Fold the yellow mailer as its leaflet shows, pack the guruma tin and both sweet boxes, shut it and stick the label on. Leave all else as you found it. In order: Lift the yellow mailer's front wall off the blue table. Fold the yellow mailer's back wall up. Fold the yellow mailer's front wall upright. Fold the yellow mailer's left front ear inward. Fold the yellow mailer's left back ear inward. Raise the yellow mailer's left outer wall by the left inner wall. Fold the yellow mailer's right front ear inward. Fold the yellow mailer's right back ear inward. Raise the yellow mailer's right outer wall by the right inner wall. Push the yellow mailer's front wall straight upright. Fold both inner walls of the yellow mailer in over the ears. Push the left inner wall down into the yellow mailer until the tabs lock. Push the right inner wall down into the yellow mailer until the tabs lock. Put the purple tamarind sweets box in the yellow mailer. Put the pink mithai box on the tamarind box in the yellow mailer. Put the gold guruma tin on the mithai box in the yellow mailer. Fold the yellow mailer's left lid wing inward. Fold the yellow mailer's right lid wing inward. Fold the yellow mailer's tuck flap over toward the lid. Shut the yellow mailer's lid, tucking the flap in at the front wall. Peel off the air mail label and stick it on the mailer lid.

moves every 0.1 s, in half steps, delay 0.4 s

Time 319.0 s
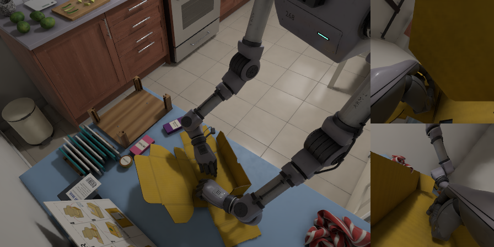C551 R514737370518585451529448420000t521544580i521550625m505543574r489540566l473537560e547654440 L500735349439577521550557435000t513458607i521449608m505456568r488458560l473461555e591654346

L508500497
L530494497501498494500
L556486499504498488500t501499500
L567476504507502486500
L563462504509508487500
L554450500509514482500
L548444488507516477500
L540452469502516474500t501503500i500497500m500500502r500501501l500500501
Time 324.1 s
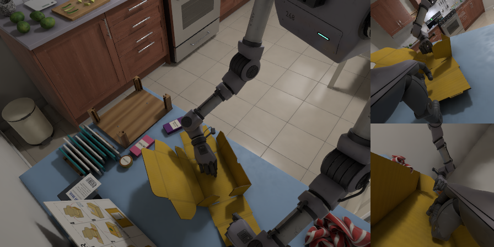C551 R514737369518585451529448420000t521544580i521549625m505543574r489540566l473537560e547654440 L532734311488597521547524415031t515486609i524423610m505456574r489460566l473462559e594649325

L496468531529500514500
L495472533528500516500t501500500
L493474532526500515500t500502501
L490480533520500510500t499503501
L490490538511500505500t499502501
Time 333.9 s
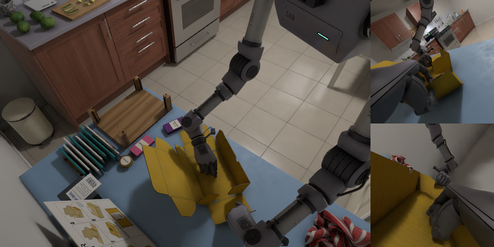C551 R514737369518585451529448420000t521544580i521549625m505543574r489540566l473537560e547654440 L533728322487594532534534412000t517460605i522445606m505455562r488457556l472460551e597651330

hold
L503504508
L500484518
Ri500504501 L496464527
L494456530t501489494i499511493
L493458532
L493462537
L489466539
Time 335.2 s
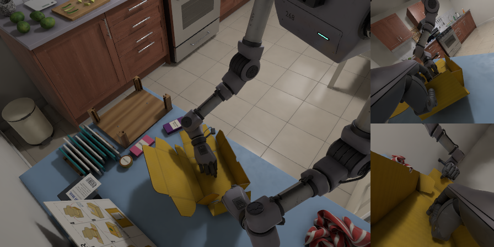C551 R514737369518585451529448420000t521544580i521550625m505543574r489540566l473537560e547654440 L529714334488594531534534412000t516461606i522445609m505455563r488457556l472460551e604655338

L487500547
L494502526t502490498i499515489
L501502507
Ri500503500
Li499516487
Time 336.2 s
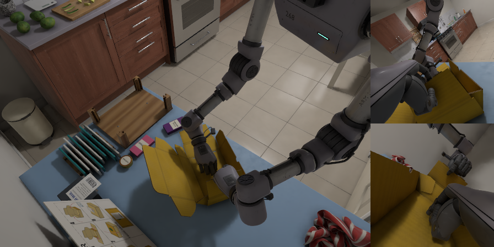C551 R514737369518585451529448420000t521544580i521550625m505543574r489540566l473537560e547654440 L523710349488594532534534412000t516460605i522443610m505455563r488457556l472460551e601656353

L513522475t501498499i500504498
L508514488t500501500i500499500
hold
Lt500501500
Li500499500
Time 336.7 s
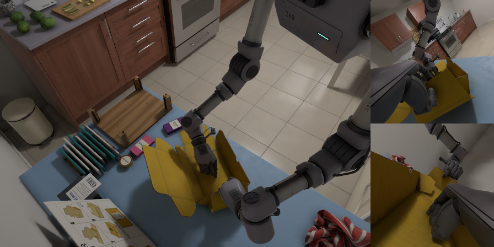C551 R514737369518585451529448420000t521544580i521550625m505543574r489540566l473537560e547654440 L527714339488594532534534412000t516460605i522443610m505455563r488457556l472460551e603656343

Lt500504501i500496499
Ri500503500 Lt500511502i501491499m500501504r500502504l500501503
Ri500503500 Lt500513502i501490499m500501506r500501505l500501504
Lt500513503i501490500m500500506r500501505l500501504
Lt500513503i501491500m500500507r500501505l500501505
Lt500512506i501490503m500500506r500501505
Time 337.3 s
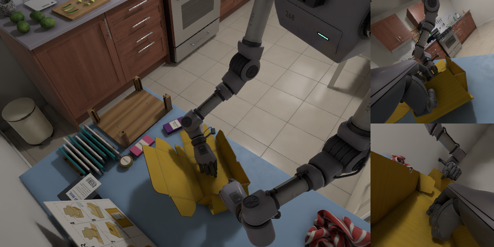C551 R514737369518585451529448420000t521544580i521550625m505543574r489540566l473537560e547654440 L527715338487594532534534412002t516464605i522439610m505455563r488457556l472460551e603655342

Lt500512509i501491507m500501505r500501504l500501503
Lt500507506i501493506m500500504
hold
Li500499501l500500501
hold
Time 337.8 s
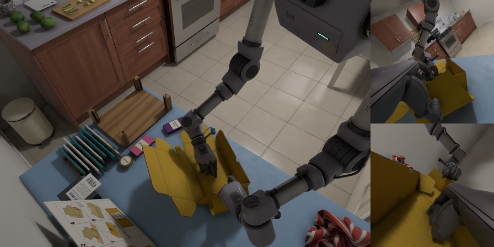C551 R514737369518585451529448420000t521544580i521550625m505543574r489540566l473537560e547654440 L527715338487594532534534412030t516485612i524422612m505456573r489459565l473462558e603655342

Ri500502500
L503490499m500500499
L504460500
L504434500
L503422499m500500499
L503430499
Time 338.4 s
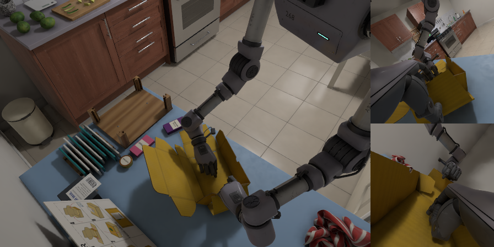C551 R514737369518585451529448420000t521544580i521550625m505543574r489540566l473537560e547654440 L527715338487594532534534412038t516490616i524417617m505456576r489460566l473462560e603655342

L505462498
hold
L503500499
hold
hold
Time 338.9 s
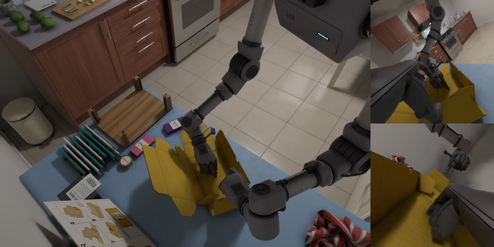C551 R514737369518585451529448420000t521544580i521550625m505543574r489540566l473537560e546654440 L527699338487594531534534412038t516490616i524417617m505456575r489460566l473462560e607655341

R513498500
R513472500
R507452499
R500442504i500501500
R511440528499508502500i500499500
R527438554498518499500
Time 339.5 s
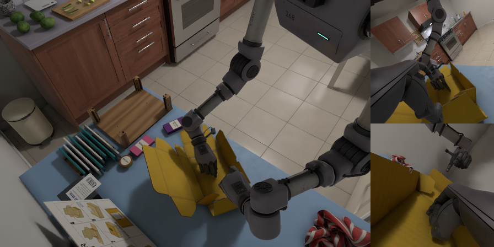C551 R515737370518586451529448420000t521544580i521549625m505543574r489540566l473537560e548655441 L528698338487594532534534412038t516490616i524417617m505456575r489460566l473462560e607655340

R537448574498526499500
R536456581498528499500
R538468584498530499500
R539478587498532499500
R542490590498532499500
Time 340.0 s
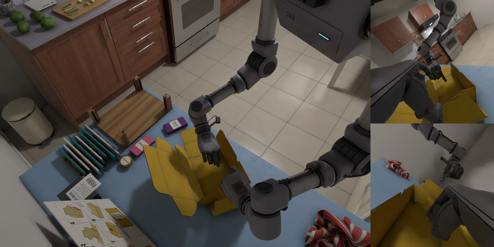C551 R518721375514586451524449418000t521544580i520547625m505543574r489540566l473537560e567656449 L528698338488594532534534412038t516490616i524417617m505456575r489460566l473462560e607655340

R541498592497530501500
R541508592499532502500
R539520587500532500500
R537538579498528499500
R530546569497524501500
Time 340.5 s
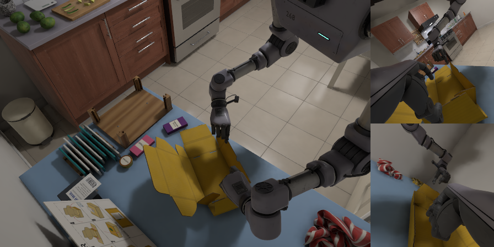C551 R528713398500585448500448415000t521544580i520547625m505543574r489540566l473537560e591649474 L528698338488594532534534412038t516490616i524417617m505456575r489460566l473462560e607655340

R519532543500514500500
R506512514
R499502497500500500500
hold
hold
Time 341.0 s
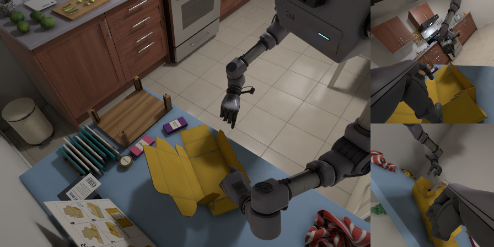C551 R537720421486585449477447419000t521544580i520547625m505543574r489540566l473537560e598637496 L528698338488594532534534412038t516490616i524417617m505456575r489460566l473462560e607655340

R500500500
hold
Lt500502502i500497503m500500504r500500501
Lt499508506i501490507m500495522r500502513l500502505
Lt499516507i501486507m500472543r500489539l500499526
Lt500517504i501486504m500449542r497453553l496475546
Lt501513501m500450525r495436538l489445539
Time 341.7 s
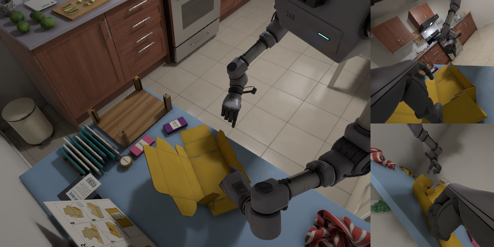C551 R538721423485585449476447419000t521544580i520547625m505543574r489540566l473537560e598637497 L528698338488594532534534412038t516490616i524417617m505456575r489460566l473462560e608655340

Lm500469507r496455514l488443515
Li500497499m500483500r498480499l493467497
Lm500492499r499490498l497488495
hold
Rt500500502i500503501 Li500499500l499494497
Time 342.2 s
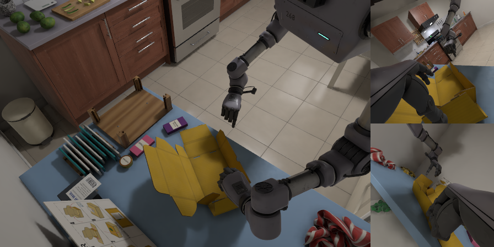C551 R538721423485585449476447419000t521544580i520547625m505543574r489540566l473537560e598637497 L528698338488594532534534412091t515510623i526398625m505410625r486419623l469437609e607655340

Rt499498517i501517504 Ll499494497
Rt497481538i504537504 Ll499494497
Rt495458540i504543501 Ll499494497
Rt496449523i504539497
Ri503525495
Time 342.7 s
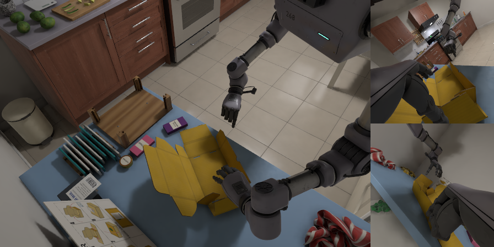C551 R538721423485585449476447419000t521544581i520548625m505543574r489540566l473537560e598637497 L528698338488594532534534412096t516512623i526394624m505394625r484394622l462405607e607655340

Rt499483498
Rt500493498
Rt500497499
hold
hold
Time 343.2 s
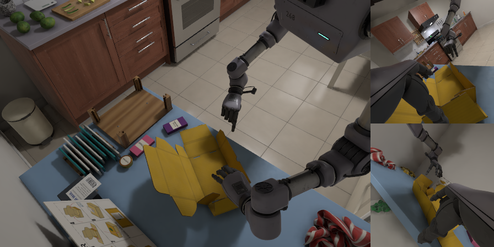C551 R538721423485585449476447419062t516494625i525599626m505543574r489540566l473537560e598637497 L528698338488594532534534412096t515512623i526395624m505394625r484394622l460398603e607655340

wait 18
R488534496500486500500t500508501i500498500 L505486543504492502500t500492501i500503501m500504500r500504500l501503501
R479562492500474500500t500511501i500495500 L511478586509484504500t500489501i499507501m500507500r501507500l501505503
R482546496500480500500t499513501i499493500 L513504603511482505500t499488501i499509501m500510500r501509500l501506503
Rt500511496i500495498 L512534589511484505500t499489500i499509500m500510500r501510500l501506503
Rt500511491i500497498 L509532554t500489500i499509500m500510500r501510500l501506503
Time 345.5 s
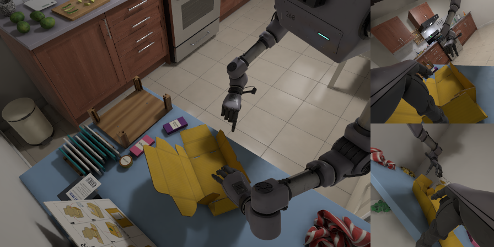C551 R538721423485585449476447419069t515488623i526602626m505543574r489540566l473537560e598637497 L528698338488594532534534412096t515512623i526395624m505394625r484394622l460398603e607655340

R500500500t501510487i500496497 L502512519t500489500i499510500m500510500r501510500l501507503
Rt500510488i500493493 L498500499500500500500t500489500i499510500m500511500r501510500l502508502
Rt500510493i500491489 Lt500489500i499510500m500511500r501511500l502509501
Rt500510497i500491487 Lt500490500i499510500m500511500r501511500l502509500
Rt500510499i500491491 Lt500491500i499510500m500511500r501511500l502509500
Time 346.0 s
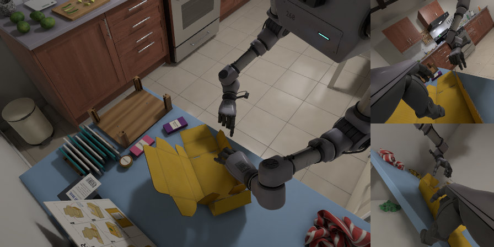C551 R536730422491585448486447416045t515507620i525591626m505543574r489540566l473537560e589643493 L531700359480591537543542420071t515494624i525408626m505408625r485408622l462406607e616657361

Rt500510500i499491496 L497500501t500491500i499511500m500511500r501510500l502509500
Rt500509500i499490499 L496500500t500493500i499507500m500507500r501507500l502510500
Ri499490500 Lt500497500i499506500m500505500r500505500l502510500
Ri499489500 Lm500501500r500504500l501504500
Ri499489500 Lt501490497i499508498m500503499l501503500
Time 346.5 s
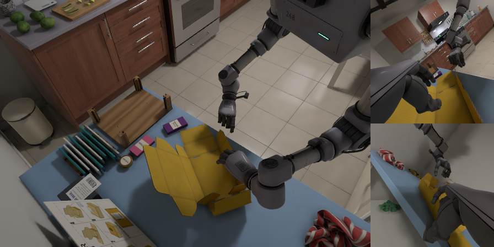C551 R536730421491585448486447416021t516523609i524576611m505543574r489540566l473537560e589643493 L530700359480591537543542420038t515478624i523425626m505426625r487425622l465421609e616657361

Rt500503500i500495500 Lt500499500i500502500m500502500
Rt500496499i500498499 Lt500494499i500504499m500502500
Rt500496500i500499500 Lt499504501i500498500 B503502491
Rt499500500 B509507475
Rt500505500 B515512461
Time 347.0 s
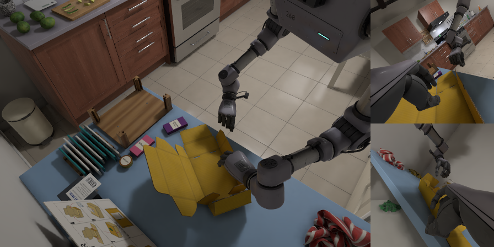C551 R536730421491585448486447416004t516533609i522560610m505543574r489540566l473537560e589643493 L530700359480591537543542420020t515470624i522436625m505434625r488434622l468433610e615657361

Rt500504499i500498499 B516513457
Rt501509496i499491495m500500498r500500498l500500498 B513511465
Rt500502500i500499500m500500501r500500499l500500499 B506505482
Rt500502500i500499500m500500501 L501500503
Rt499498502i500505502r500500501l500500501
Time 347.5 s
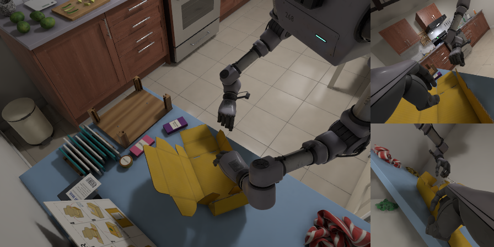C551 R534730421488585448481447417002t515533609i522557610m505543574r489540566l473537560e592643489 L525700360482591538538542418020t515471624i522436625m505436625r488435622l468434610e610657356

hold
Rt500499501
hold
hold
hold
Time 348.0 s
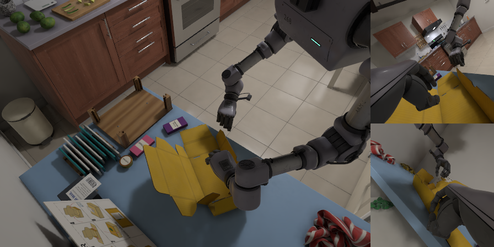C551 R533730421485585449475447419000t516538608i521554609m505543574r489540565l473537559e596643485 L520700361485591539532542415020t515471624i522435625m505436625r488435622l468434610e604657351

R502512501t500501500 L495532513
R504524501t501505498i500497498m500500499r500500499l500500499 L491564526
R501528503t500502500i500499500m500501500r500500501l500501500 L489576532
R502526501500498500500t500504500i500496501m500501500r500500501 L490574528
R502516501m500500501l500500501 L490574528
Rt500504500i500495500 L492574529
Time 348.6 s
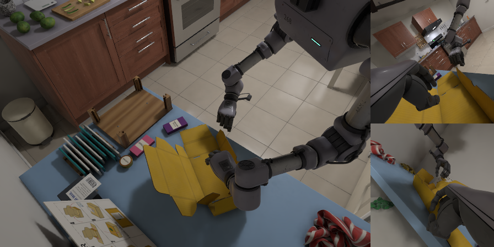C551 R534731421485585449475447419000t516537609i522556609m505543574r489540566l473537560e595644485 L519703361485591539532542415020t515471624i522435625m505436625r488435622l468434610e604657352

Rt501506497i500494496m500499499r500500498l500500499 L493566527
Rt501509495i499491494m500500497r500500497l500500497 L493558521498498499500
Rt501503498i500497498m500500497r500500497 L496542511
Ri500498499m500500497r500500497l500500498 L499528502
Rt501501499i500499499m500500497r500500497l500500498 L501522498
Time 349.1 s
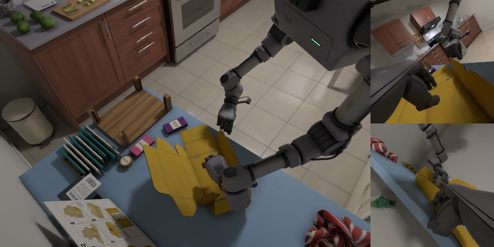C551 R534736421485585449476447419000t516541609i521552610m505544575r489540567l473538560e592646483 L516724370485590540532543416020t515471624i522435625m505436625r488435622l468434610e595657356

Rm500500497r500500497l500500498 L501520498
Rm500500497r500501498l500501498 L503518503
Lt499508502
Lt498511503
Rt500501499 Lt498513504
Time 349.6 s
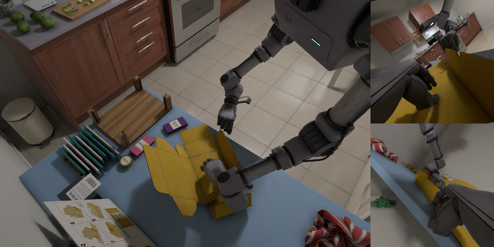C551 R534736421485585449476447419000t515542608i521551609m505544570r489540562l473538556e592646483 L515735372485591539533542415016t516467623i522435625m505436625r488435622l468434610e589656355

Rm500500501 Lt498514504
Lt497515504
R501498504 Lt497517504
R502498507 Lt497518504
Lt497519504
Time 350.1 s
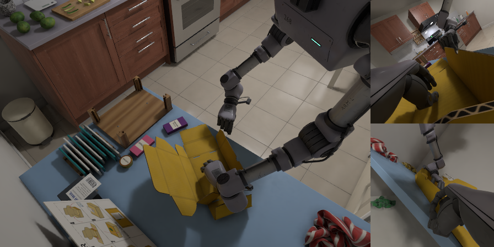C551 R534737421485585449476447419000t515541608i521552609m505544567r488541560l473539554e592646483 L515735372485591538533541415013t516464622i522435625m505436625r488435622l468434610e589656355

Lt496520504
Lt496521504
Lt496522504
R490500499 Lt495523503
R467498491 Lt495524503
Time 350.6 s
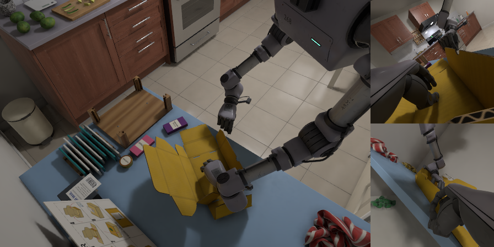C551 R534736422485585449476447419000t515541607i521552609m505544568r488541560l473539554e592646484 L515735372485591538533541415014t517465623i522435625m505436625r488435622l468434610e589656355

R451498483 Lt495525503
R446498479 Lt495526503
R446498479
R446496477501496498500 Lt495527502
R450494472501494498500r500500501 Lt494527502
